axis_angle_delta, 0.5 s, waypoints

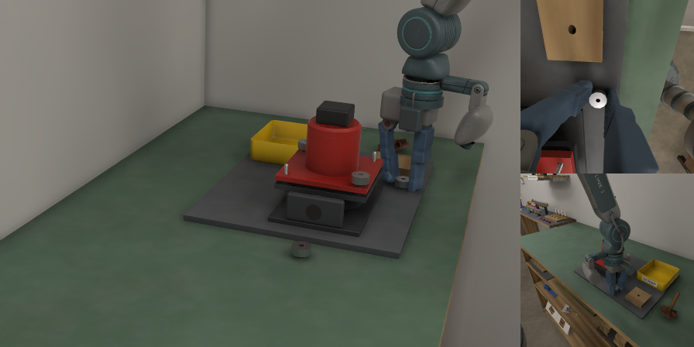R 512 -44 22, 0 0 -100, -100 -4 0, 25. Camera 40 1086 488, 53 -77 -36, -82 -58 4

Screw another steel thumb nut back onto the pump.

position: 2.3 7.0 16.7; rotation: 0.01 -0.01 1.00 20.3; gripper: 0.0
